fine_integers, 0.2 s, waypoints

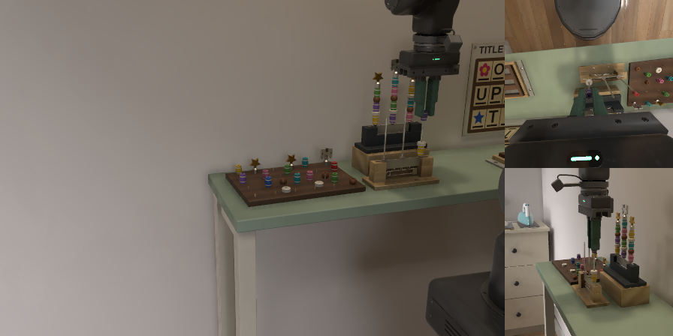R 454 -1 994, 0 0 -100, -6 100 0, 13. Camera -578 574 1262, 93 -19 -33, -21 -98 -1
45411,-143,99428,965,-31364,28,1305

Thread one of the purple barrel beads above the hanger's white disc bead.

45456,-135,96995,964,-31379,24,910
